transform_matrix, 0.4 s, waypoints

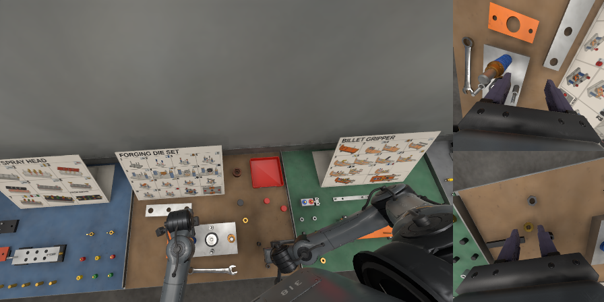R 36 -153 42, 0 0 -100, 42 91 0, 38. L 297 93 122, 0 0 -100, 94 -33 0, 70. Base. Head -29 69. Camera 209 -27 995, 32 -17 -93, -48 -88 0
right matrix: -0.908 0.419 0.002 0.036 0.419 0.908 -0.001 -0.153 -0.003 0.000 -1.000 0.042; gripper: 0.038
left matrix: 0.333 0.943 -0.002 0.297 0.943 -0.333 0.005 0.093 0.003 -0.004 -1.000 0.122; gripper: 0.070
base: 0.000 0.000 0.000
head: -0.500 1.198

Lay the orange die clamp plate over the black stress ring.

right matrix: -0.908 0.419 0.002 0.036 0.419 0.908 -0.001 -0.153 -0.002 -0.001 -1.000 0.042
left matrix: 0.818 0.576 -0.005 0.308 0.576 -0.818 0.000 0.120 -0.004 -0.003 -1.000 0.114
